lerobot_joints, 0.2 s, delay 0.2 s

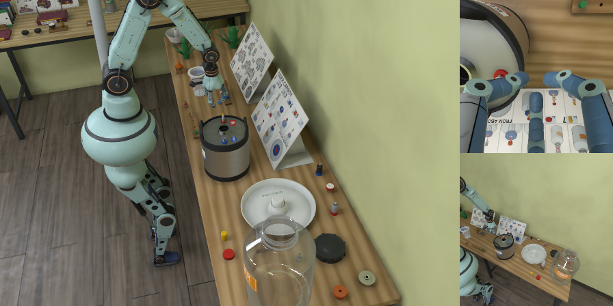R joints 0 19 128 0 28 -60, 377 -2 277, 0 0 -100, 50 86 0, 21, tips 0 -19 146, 16 9 146, -16 9 146. Torso joints 318. Base. Camera 166 -1625 1460, 12 73 -67, 98 -21 -6
{"j1.pos": 0.2, "j2.pos": 19.4, "j3.pos": 127.6, "j4.pos": -0.5, "j5.pos": 28.5, "j6.pos": -59.6, "grip.pos": 15, "thumb_x.pos": 0.0, "thumb_y.pos": -18.7, "thumb_z.pos": 146.3, "index_x.pos": 15.8, "index_y.pos": 9.1, "index_z.pos": 145.9, "middle_x.pos": -16.3, "middle_y.pos": 9.1, "middle_z.pos": 146.2, "t1.pos": 317.6, "forward.pos": 0.0, "left.pos": 0.0, "turn_left.pos": 0.0}

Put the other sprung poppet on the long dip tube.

{"j1.pos": -14.2, "j2.pos": 26.9, "j3.pos": 131.4, "j4.pos": -3.5, "j5.pos": 17.3, "j6.pos": -42.4, "grip.pos": 15, "thumb_x.pos": 0.0, "thumb_y.pos": -17.9, "thumb_z.pos": 146.3, "index_x.pos": 15.6, "index_y.pos": 9.1, "index_z.pos": 145.9, "middle_x.pos": -15.9, "middle_y.pos": 8.9, "middle_z.pos": 146.2, "t1.pos": 317.6, "forward.pos": 0.1, "left.pos": -0.2, "turn_left.pos": 0.0}
